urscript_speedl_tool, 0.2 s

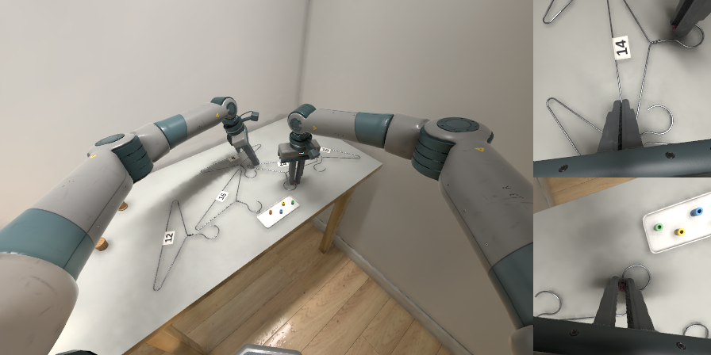R 105 575 562, 0 100 2, -98 0 -22, 13. L -45 573 667, 37 93 5, 13 0 -99, 1. Base. Camera 589, 0 71 71, 100 0 0

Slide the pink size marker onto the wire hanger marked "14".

speedl(in_tool([-0.015, 0.006, 0.000, 0.02, 0.07, 0.00]), a=5) # right
rq_move(228) # right
speedl(in_tool([0.000, 0.000, 0.000, 0.00, 0.00, 0.00]), a=5) # left
rq_move(255) # left
set_base([0.000, 0.000, 0.00])
